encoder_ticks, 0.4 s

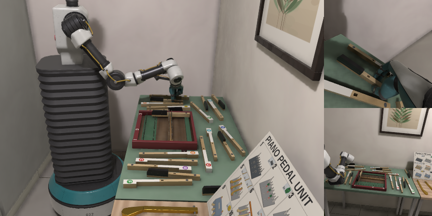R joints 32 9 79 46 -96 -66, 535 -189 20, 1 4 -100, 30 95 4, 20, tips 15 29 125, 24 64 126, 7 64 126, -10 40 66, -21 39 60. Torso joints 354. Base. Camera 176 -1667 665, 18 89 -42, 98 -19 2
2412,2153,2946,2571,961,1294,20,15,29,125,24,64,126,7,64,126,-10,40,66,-21,39,60,354,0,0,2048

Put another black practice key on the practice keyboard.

2412,2152,2940,2569,967,1289,20,15,29,125,24,64,126,7,64,126,-10,40,66,-21,39,60,354,0,0,2048
